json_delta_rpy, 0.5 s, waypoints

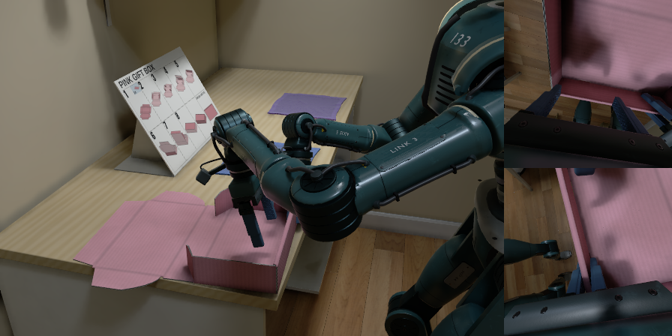R 410 12 829, -5 43 -90, 100 0 -6, 11. L 439 169 898, -27 2 -96, 1 -100 -3, 95. Base. Camera 221 987 1441, 25 -86 -44, -96 -27 -2

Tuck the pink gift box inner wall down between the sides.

{"right": {"position": {"x": 3.8, "y": 1.1, "z": -2.0}, "rotation": {"roll": 0.0, "pitch": 1.3, "yaw": 0.0}, "grip": 0.07}, "left": {"position": {"x": -18.2, "y": -9.3, "z": -8.0}, "rotation": {"roll": -1.2, "pitch": -0.6, "yaw": 0.2}, "grip": 0.80}, "base": {"forward": 0.1, "left": -0.3, "turn_left": 0.0}}
